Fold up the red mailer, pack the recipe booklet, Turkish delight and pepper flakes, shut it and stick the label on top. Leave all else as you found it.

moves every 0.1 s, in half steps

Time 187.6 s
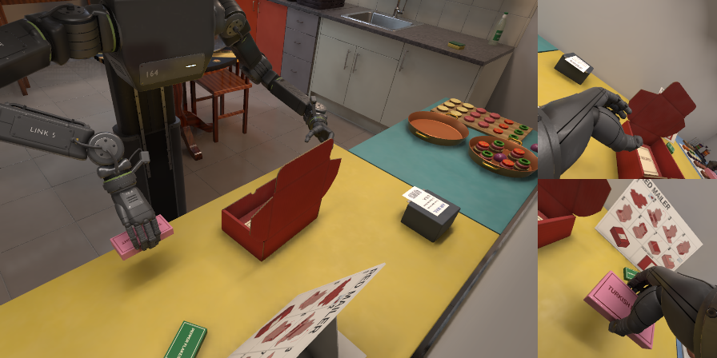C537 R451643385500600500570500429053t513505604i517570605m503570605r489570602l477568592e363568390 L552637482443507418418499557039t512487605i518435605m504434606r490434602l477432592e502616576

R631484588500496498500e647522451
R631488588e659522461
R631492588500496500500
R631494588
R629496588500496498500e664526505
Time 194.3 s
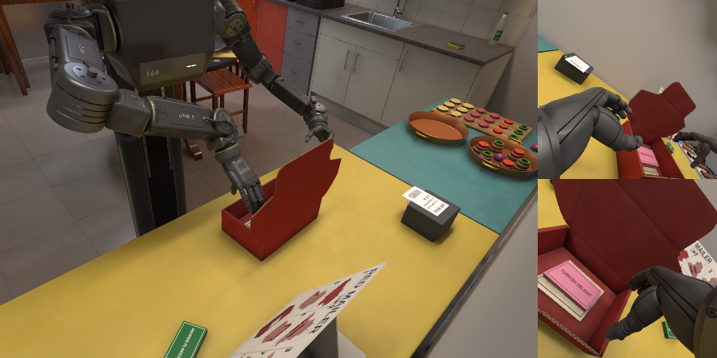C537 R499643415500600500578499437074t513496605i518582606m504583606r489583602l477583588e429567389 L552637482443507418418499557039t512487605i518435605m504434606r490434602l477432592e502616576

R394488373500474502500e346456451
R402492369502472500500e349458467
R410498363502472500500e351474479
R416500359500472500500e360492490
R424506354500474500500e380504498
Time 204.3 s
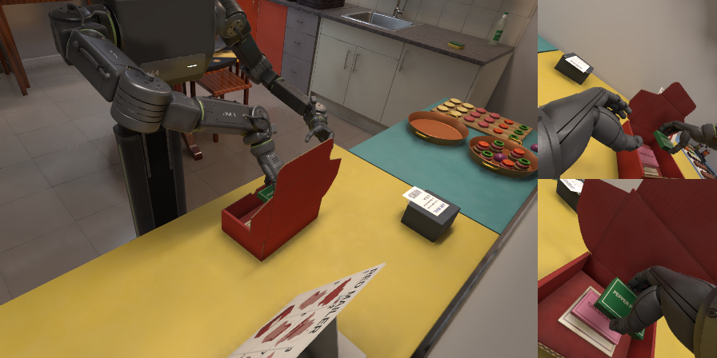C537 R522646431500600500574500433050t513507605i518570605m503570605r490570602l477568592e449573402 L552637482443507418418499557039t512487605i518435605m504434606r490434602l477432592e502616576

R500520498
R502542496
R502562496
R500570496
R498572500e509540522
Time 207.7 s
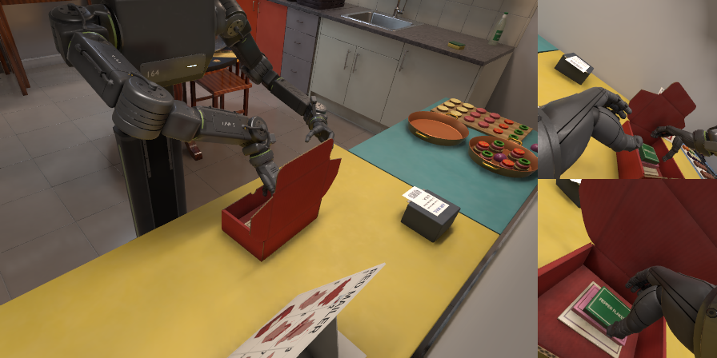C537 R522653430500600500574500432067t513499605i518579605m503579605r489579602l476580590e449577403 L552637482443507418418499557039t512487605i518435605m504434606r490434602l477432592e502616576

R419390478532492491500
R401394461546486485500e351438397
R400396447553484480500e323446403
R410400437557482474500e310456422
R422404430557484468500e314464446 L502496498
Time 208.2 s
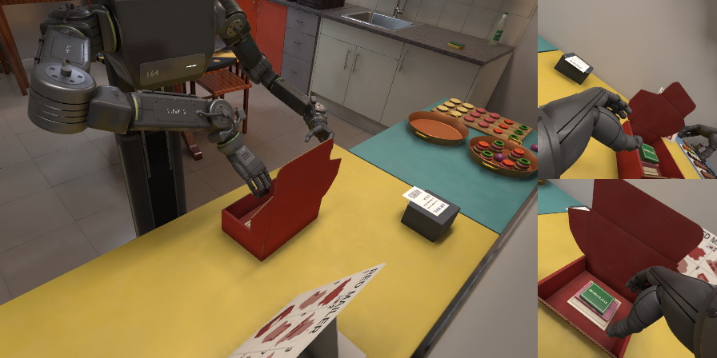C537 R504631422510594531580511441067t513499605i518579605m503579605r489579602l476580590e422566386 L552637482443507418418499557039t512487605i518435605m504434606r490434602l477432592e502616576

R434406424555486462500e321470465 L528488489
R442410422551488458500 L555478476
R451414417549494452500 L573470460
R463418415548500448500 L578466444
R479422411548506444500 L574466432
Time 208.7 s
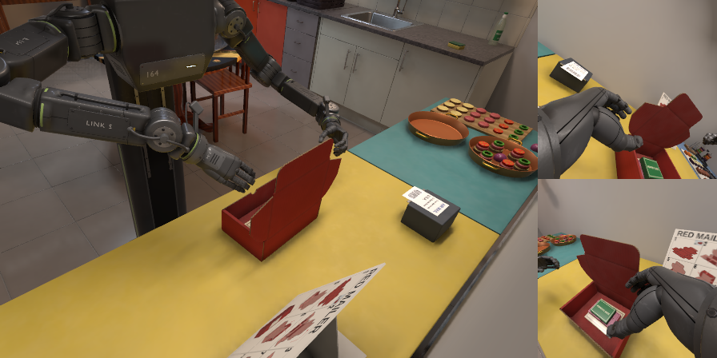C537 R495614409531572562587506450067t513499605i518579605m503579605r489579602l476580590e391562382 L563633475443507418418499557039t512487605i518435605m504434606r490434602l477432592e510616571

R495426408546514443500 L566468422
R523436407542520447500 L551472414500498498500e562498432
R553452416537524453500 L535476411
R590480447527528465500 L520482433
R611506479517530477500 L509490462
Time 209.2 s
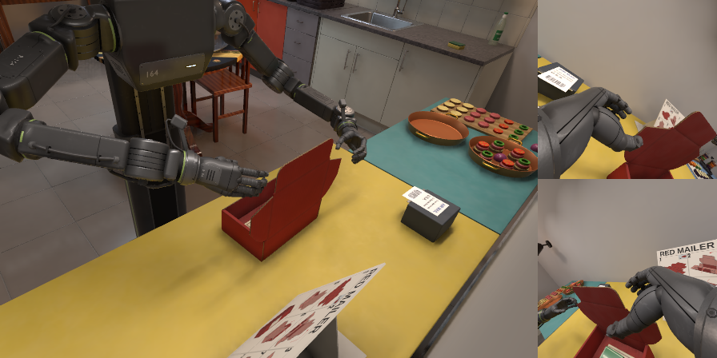C537 R505603393558542570579493439067t513499605i518579605m503579605r489579602l476580590e385577384 L571628460443507418418500557039t512487605i518435605m504434606r490434602l477432592e522616558

R594514501510524488500
R556512508
hold
hold
hold
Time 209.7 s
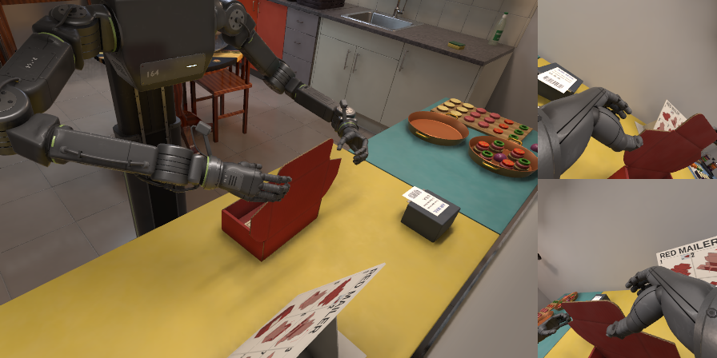C537 R514605394565537566573492432067t513499605i518579605m503579605r489579602l476580590e395578384 L572628459443507418418500557039t512487605i518435605m504434606r490434602l477432592e522616557

hold
hold
hold
R500498504
hold
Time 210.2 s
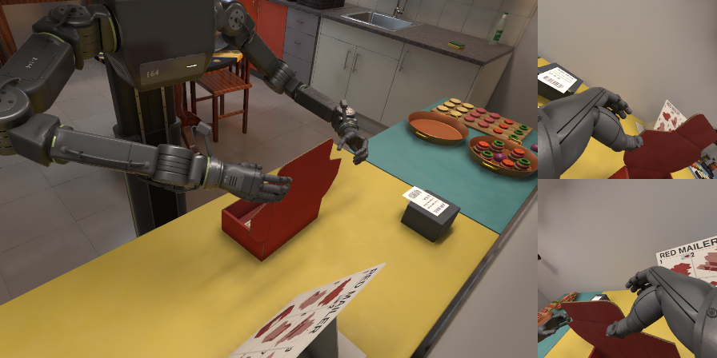C537 R515605394565537566573492432067t513499605i518579605m503579605r489579602l476580590e396577383 L572628459443507418418500557039t512487605i518435605m504434606r490434602l477432592e522616557

hold
hold
R508506516t500502500i500497500m500497500r501496500l500498501 L486500484
R519512527t500508500i500492500m500492500r501491500l501492502 L473502467
R529518537498500498500t500511500i500488500m500488500r500487500l501489502 L463502453
R533520539t500511500i500490500m500489500r500495500l500492501 L460502447
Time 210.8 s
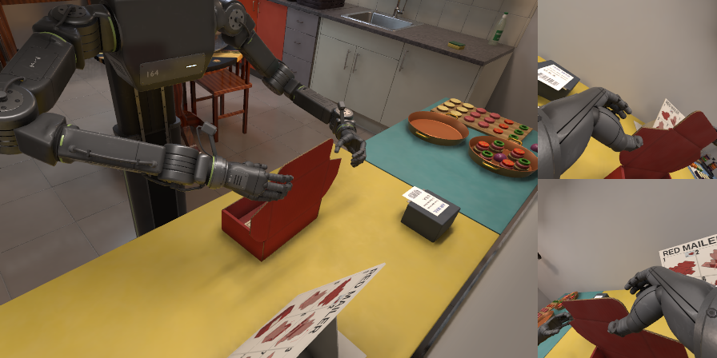C537 R517607397565537566573492432054t513505605i518572605m503572605r490571602l477573592e399576383 L569629455443507418418500557039t512487605i518435605m504434606r490434602l477432592e522617556

R533520541t500503500i500495500m500495500r500495500l500495500 L458502445
R531520541t500503500i500497500m500497500 L460502447
R521512529t499500500i500499500m500499500 L469502463
R511506518t500505500i500497500m500498500 L481500479
Rt500503500i500499500m500499500
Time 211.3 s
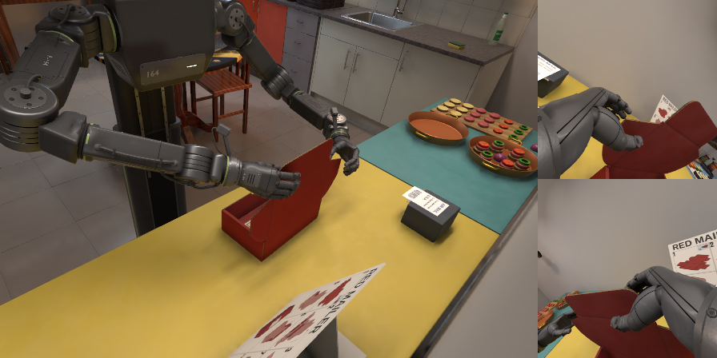C537 R523610403566537566573491432042t512511605i518565605m503566605r490566602l477568592e407575383 L563629446443507418418500557039t512487605i518435605m504434606r490434602l477432592e521619552

R500500504t500505500i500497500m500498500
Rt500500499i500501500m500501500
Rm500501500
Rt500502500i500497500m500497500r500497500l500498500 Lt500496500i500502500m500503500r500503500l500503500
Rt500504500i500495500m500495500r500495500l500495500 Lt500494500i500505500m500506500r500505500l500506500
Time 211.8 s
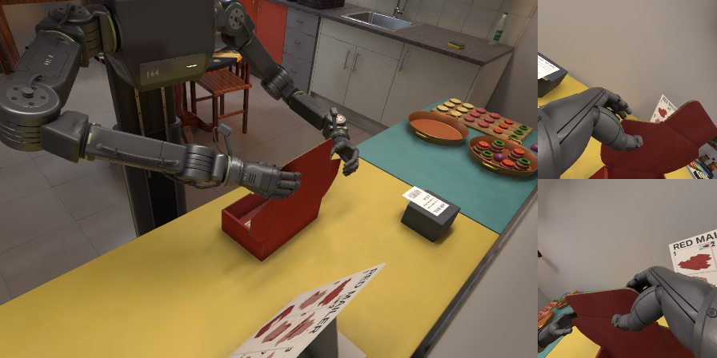C537 R523610404565537566573491432036t513514604i518563605m503564605r490565602l477567592e407574383 L562629446443507418418500557037t512485605i518436605m504435606r490435602l477434592e521619552

Ri500495500m500495500 Lr500505500
Rt500504500i500495500m500495500r500495500l500495500 Lt500495500i500505500m500506500r500505500l500505500
Rt500504500i500495500m500495500r500495500l500495500 Lt500495500i500505500m500506500r500505500l500505500
Ri500495500m500495500r500495500 Lt500495500m500506500r500505500l500505500
Rt500504500i500494500m500495500r500495500l500495500 Lt500495500i500505500m500506500r500505500l500505500
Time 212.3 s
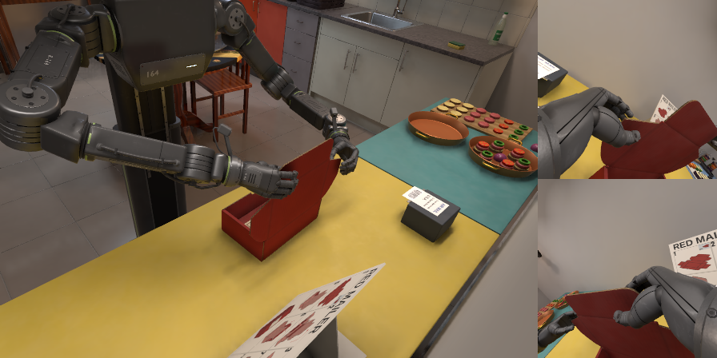C537 R523610403565538566573491432023t513520604i518555605m503556605r490557602l477560592e407574383 L562629446443507418418500557021t512477605i518443605m504445606r490443602l476442592e521619552

Rt500504500i500494500m500495500r500495500l499495500 Lt500495500i500505500m500506500r500505500l500505500
Rt500504500i500494500m500495500r500495500l499495500 Lt500494500i500505500m500506500r500505500l501505500
Rt500504500i500494500m500495500r500495500l500495500 Lt500494500i500505500m500506500r500505500l501505500
Rt500504500i500494500m500495500r500495500l500495500 Lt500494500i500505500m500506500r500506500l500505500
Rt500504500i500494500m500495500r500495500l500495500 Lt500494499i500505500m500506499r500506500l500505500
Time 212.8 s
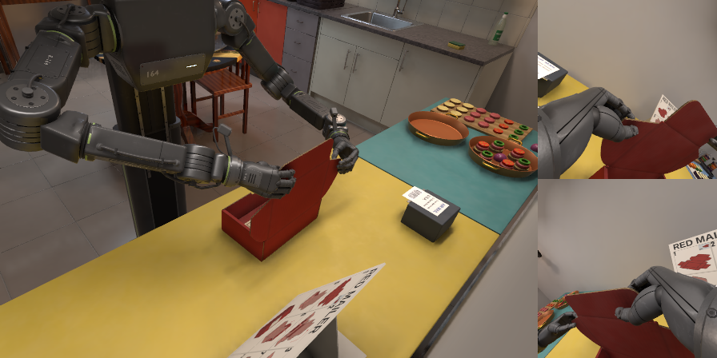C537 R523610403566538566573491432009t513526604i518547606m503549606r490550602l477552592e407574383 L562629446443507418418500557005t512470605i518451605m504454606r490451602l477450592e521619552

Rt500504500i500494500m500494500r500495500l500495500 Lt500494499i500505500m500505499r500506500l500505500
Rt500504500i500497500m500494500r500495500l500495500 Lt500499500i500505500r500506500l500505500
Rt500505500i500499499r500495500l500495500 Li500505500m500501500l500504500
Rt499505500r500496500l500495500 Lt501493498i500502499m500502499r500504499l500506500
Rt500503499i500495498m500498499r500495500l500495500 Lt502483493i499506497m500503498l500504500
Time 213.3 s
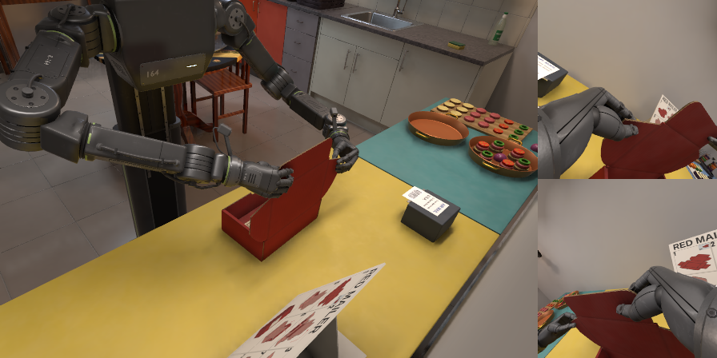C537 R523610403566537566573491432000t513530605i518543606m503543606r490543602l477545592e407574383 L562629446443507418418500557000t512469605i518457605m503456605r489457603l476456592e521619552

Rt501512496i499491497m500496498r500495500l500494500 Lt503474489i499509495m500506497r500503498l501501500
Rt502520491i499487494m501494496 Lt503474488m500506497r501503498l502502499
Rt503524489i498487494r501496498 Li499509496r501504498l502503499
Rt503524489i499486493m501494497r501496498 Ll501503499
Lm501507497r501503499
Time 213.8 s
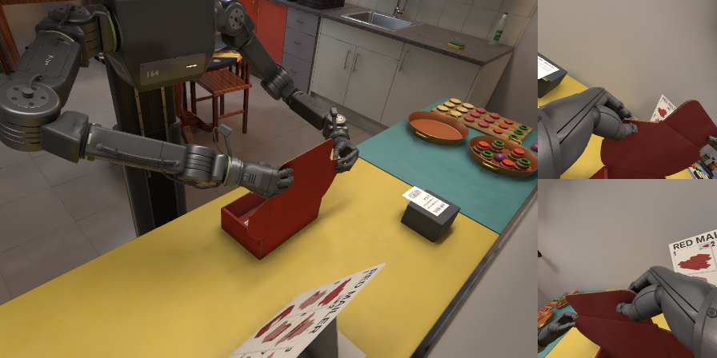C537 R523611403565538566573491432000t514531604i519542605m504541605r490540602l477539592e407574383 L562629446443507418418500557000t513467604i517457605m503457605r489457602l476456592e521619552

Rt502522490
R496496502
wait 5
R496494500
hold
hold
hold
R494496504488500486500 Lt502476489m501507496
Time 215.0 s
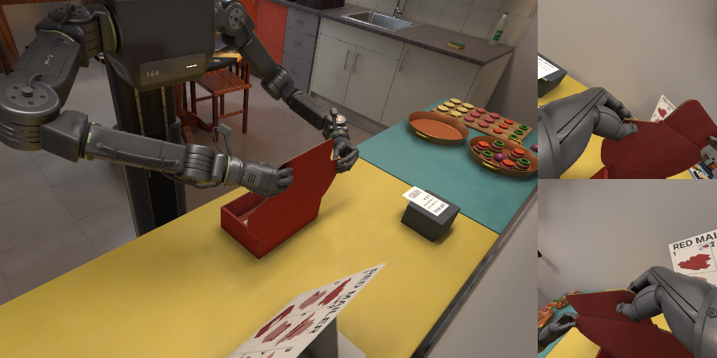C537 R523610403565538566573491432000t514531604i519542605m505541605r490539602l477539592e407574383 L562629446443507418418500557000t513467604i516456605m503457605r490457603l476457592e521619552

R490498508477498473500e473586519
R488498510469498465500e463622531
R488498512469498463500e460656555
R490498512469500463500t500523489i496484492m499496498e467692593
R488502508469502465500e480706627
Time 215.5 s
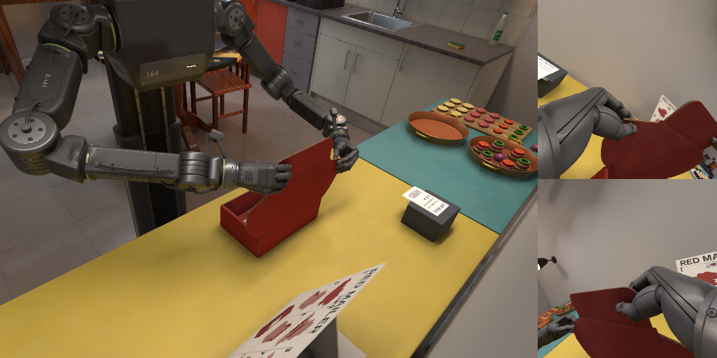C537 R523610405571535561570465438000t515532604i519543606m504540604r490537601l477539592e401595390 L562629446443507418418500557000t512467604i516457605m503457605r490457603l476456592e521619552

R484508506469504465500e495692648
R480512505467504463500t499522490i497483492m500498499
R480516507465502459500
R480518511465502457500
R480520515463502455500t498520491i498480491
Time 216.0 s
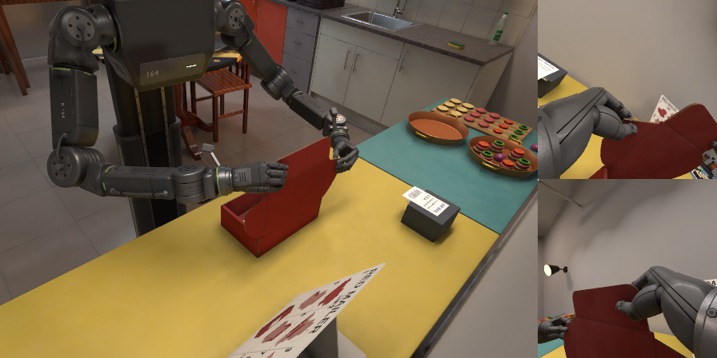C537 R520611406580530552557436449000t517534604i518546606m503539604r490537601l477539592e403626417 L562629446443507418418501557000t512467605i516457605m503457605r490456603l476456592e521619552

R482526513463502455500 Lt502476489i501508497l502503499
R484530510461500455500t494517492i498479491
R488536508463500455500
R490538506463500453500t489514493i498479491 Li499506497r500504498
R494542502463500453500t494515492i498479491m501495497
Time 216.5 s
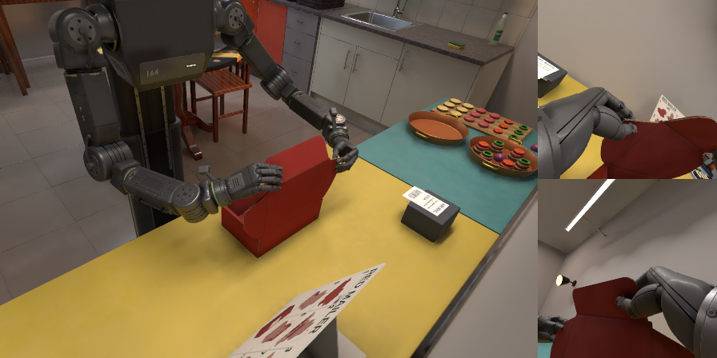C537 R518615408587518546535412469000t521539602i518548607m503542605r490537601l477539592e413633435 L562629446443507418418501557000t512467605i518457605m503457605r490456603l477456592e521620552

R498544500463500455500e556488510
R502544498463500457500e551480482
R504544496465500459500e545472463 Li499509496
R504534496473500471500e533476463
R504524498
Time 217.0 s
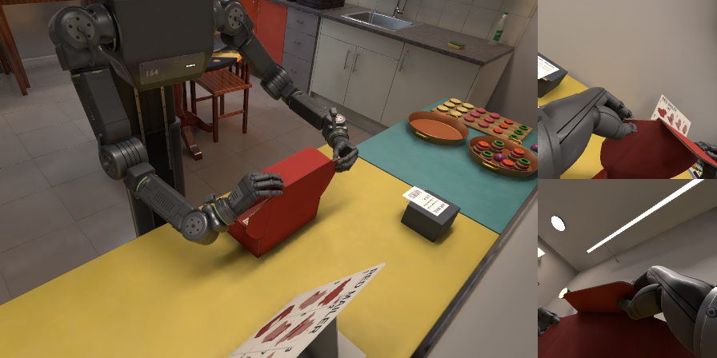C537 R518621408590503543507400493000t519537602i520547607m503547607r488547605l473542593e422629433 L562629446443507418418500557000t512466604i517455605m503457605r489457602l477458592e521619552

hold
hold
hold
hold
R498508504506498506500t498513494i497485494m501490495r502492497l503498499 Li500511495r500502499l499500500
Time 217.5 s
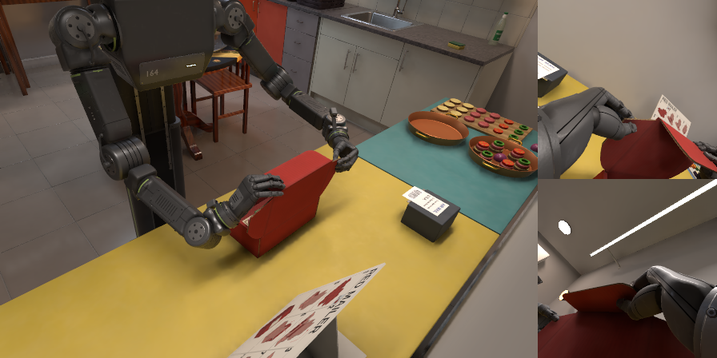C537 R518621408591502542504400497000t519537602i520547607m503548608r488548605l472543593e423629432 L562629446443507418418500557000t512466604i517455605m503457605r489458602l477458592e521619552

R494506506510498510500t499504499i499495499m500497499r501497499l501499500
R492502510512498512500t500499500i500501500m500501500r500501500l500501500
R490498512512498514500t500499500i500501500 Li499510496l500501500
R488494514512500512500t500498500i500502500m500501499r500500499l501501500
R486490510512500512500t500497500i500504501m500501499r501500499l500502500
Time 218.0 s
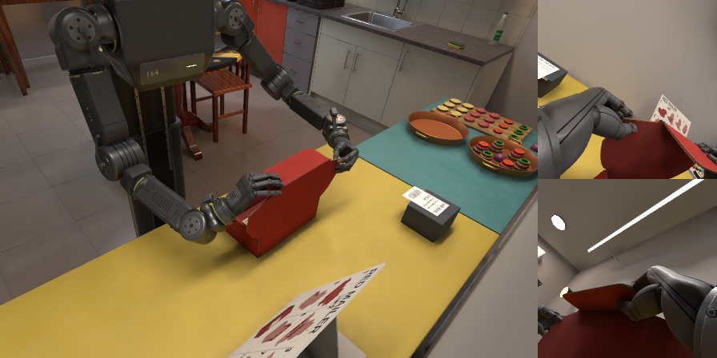C537 R517621409590506542511401491003t519535603i520550607m503551608r488552606l471546594e419631434 L562629446443507418418500557000t512467604i519456605m503457605r489457602l476457592e521619552

R474484501517500518500t499494501i500508500m501505499r501503498l503506499 Lt501477489i498508496l501503499
R462474485523498523500t497487501i500512497m501511498r500510497l505515498
R449468476527498527500t496481501i499513495m501513497r501513497l507522497
R441462472529498527500t496482501i498519494m500512498r501512498l504517498
R439464470531500527500t497489501i498516494m500505499l502509499e413498469
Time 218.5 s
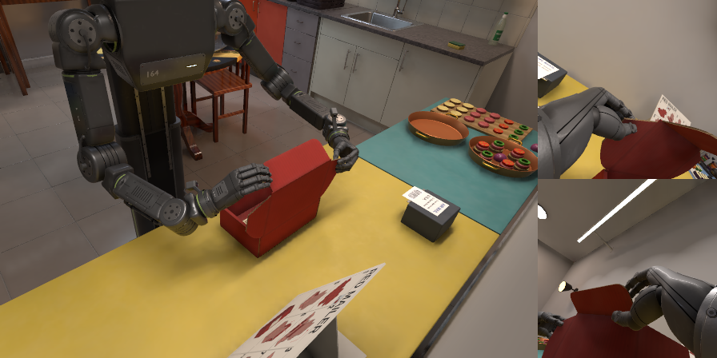C537 R508617405588514544527407476040t515515604i518570604m503566605r489565602l477567591e407633434 L562629446443507418418500557000t512467604i518456605m503457605r489457602l476458592e521619552

R437466464533500529500t498496500i498508498
R429476456539498529500i499495502
R422486448545498529500t499500500i500491504r500499500l500499501 Ll502503499
R424498440555498530500r500499500
R434506434561498532500
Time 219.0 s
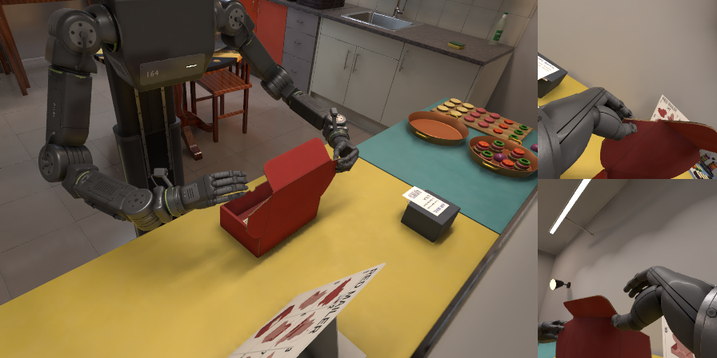C537 R496614397585518549543422455041t513513605i517568605m503566605r490566602l477568592e389630426 L562629446443507418418500557000t512467604i518456605m503457605r489457602l476458592e521619552

R446514432565498534500i500498500
R456520429567498534500e442448436
R468524431567498536500
R476528433567496536500
R488532436567496536500e486450440
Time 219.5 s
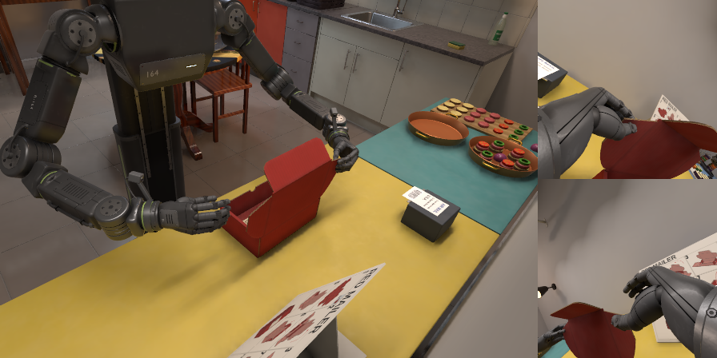C537 R488618384580513559559461429040t513513605i517566605m503566605r490566602l477567592e377620414 L562629446443507418418500557000t512466604i518456605m503457605r489457602l476459592e521619552

R500538442563498536500e504456446
R531546461553500530500e535474459
R557552480537500523500e557490470
R556540496522500513500
R536524503
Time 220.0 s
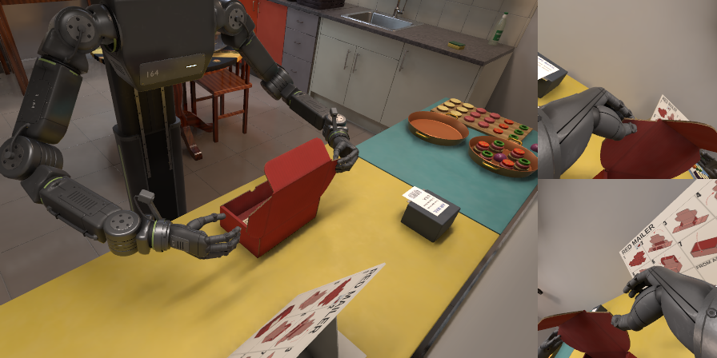C537 R494627377577507563564499423040t513513605i517566605m503566605r490566602l477567592e383616407 L562629446443507418418500557000t512466604i518456605m503457605r489457602l476459592e521619552

hold
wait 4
Lt500477489i499508497l503503499
R498500500
hold
hold
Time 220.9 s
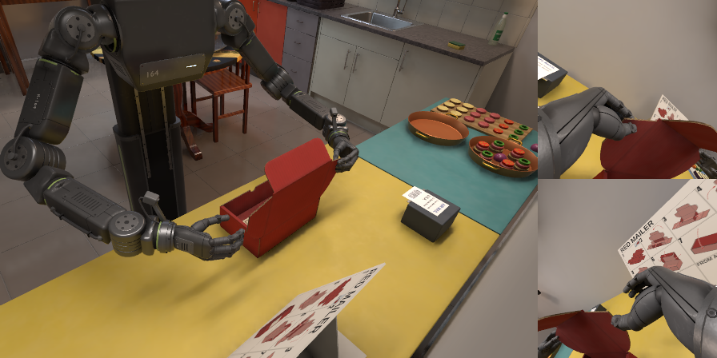C537 R496628377577507563563500423040t513513605i517566605m503566605r490566602l477567592e384616406 L562629446443507418418500557000t512466604i517455605m503457605r489457602l477459592e521619552

R498500500
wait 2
R512500516500502500500
R527502531500504500500
R537504545500504500500
R542504549500506500500
